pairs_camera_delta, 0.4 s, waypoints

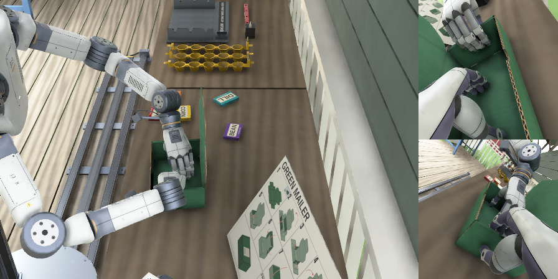R -122 172 1614, -1 59 81, -7 -80 59, 16, tips 16 36 120, 20 67 124, 4 68 124, -12 70 122, -27 72 109. L -110 98 1756, 2 81 59, -31 -55 77, 82, tips 14 5 124, 21 -93 125, 4 -91 124, -13 -94 122, -28 -96 107. Base. Camera 1135, -1 -81 -59

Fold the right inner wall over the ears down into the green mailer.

R: position x=+1 y=-3 z=+2 rotation rx=+2.4 ry=+0.0 rz=+0.3 grip=-16 thumb thumb_x=+4 thumb_y=+27 thumb_z=-11 index index_x=+0 index_y=-20 index_z=-6 middle middle_x=+0 middle_y=-11 middle_z=-3 ring ring_x=+0 ring_y=-7 ring_z=+0 little little_x=+0 little_y=-7 little_z=+0 | L: position x=-3 y=+14 z=+16 rotation rx=+1.1 ry=-0.1 rz=+1.5 grip=-4 thumb thumb_x=+1 thumb_y=-5 thumb_z=+1 index index_x=+0 index_y=+1 index_z=+1 middle middle_x=+0 middle_y=-3 middle_z=+1 ring ring_x=+0 ring_y=-1 ring_z=+0 little little_x=+0 little_y=+0 little_z=+0 | base forward=+0 left=+0 turn_left=-0.1
